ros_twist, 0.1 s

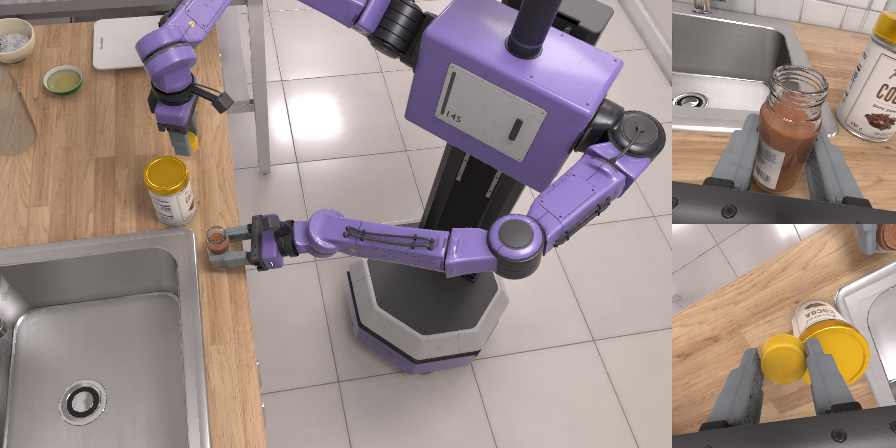R 502 -426 176, -1 0 -100, 89 46 -1, 39. L 594 -288 42, 57 -77 -28, -80 -60 0, 41. Camera 983 172 1079, -46 -26 -85, -57 82 6

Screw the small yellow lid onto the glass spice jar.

right_twist: {linear: {x: 0.152, y: 0.175, z: 0.000}, angular: {x: -0.02, y: 0.02, z: 0.42}}
right_gripper: {position: 0.028}
left_twist: {linear: {x: 0.000, y: 0.000, z: 0.000}, angular: {x: 0.00, y: 0.00, z: 0.00}}
left_gripper: {position: 0.031}
